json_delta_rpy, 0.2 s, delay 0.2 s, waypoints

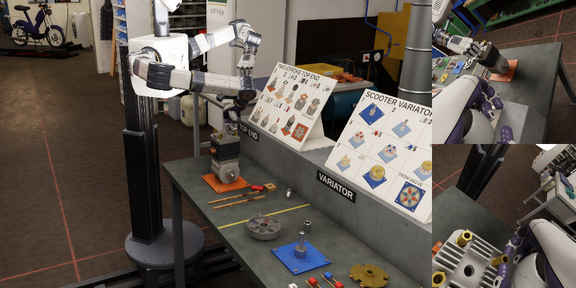R 498 -227 215, 0 0 -100, -76 65 0, 1, tips 18 36 106, 18 59 108, 6 44 70, -10 40 62, -21 39 56. L 396 153 322, -1 0 -100, -7 100 0, 15, tips 17 -26 106, 17 -68 107, 7 -43 74, -10 -40 66, -22 -40 59. Base. Camera 1137 -1717 787, -40 84 -36, 91 43 -1

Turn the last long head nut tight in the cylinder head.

{"right": {"position": {"x": 0.9, "y": -1.8, "z": 0.0}, "rotation": {"roll": 0.1, "pitch": -0.2, "yaw": -56.7}, "thumb": {"thumb_x": 1.0, "thumb_y": 7.6, "thumb_z": -3.5}, "index": {"index_x": 1.6, "index_y": -9.0, "index_z": -4.8}, "middle": {"middle_x": 0.0, "middle_y": 0.0, "middle_z": -3.0}, "ring": {"ring_x": 0.0, "ring_y": 0.0, "ring_z": -3.0}, "little": {"little_x": -0.2, "little_y": 1.0, "little_z": -2.7}}, "left": {"position": {"x": -0.1, "y": 0.8, "z": 0.4}, "rotation": {"roll": 0.2, "pitch": 0.1, "yaw": 0.6}, "thumb": {"thumb_x": 0.0, "thumb_y": 0.2, "thumb_z": 0.0}, "index": {"index_x": -0.3, "index_y": 0.0, "index_z": -0.1}, "middle": {"middle_x": 0.0, "middle_y": -0.1, "middle_z": -0.2}, "ring": {"ring_x": 0.0, "ring_y": -0.1, "ring_z": 0.0}, "little": {"little_x": 0.2, "little_y": 0.0, "little_z": -0.3}}, "base": {"forward": 0.3, "left": 0.3, "turn_left": 0.1}}
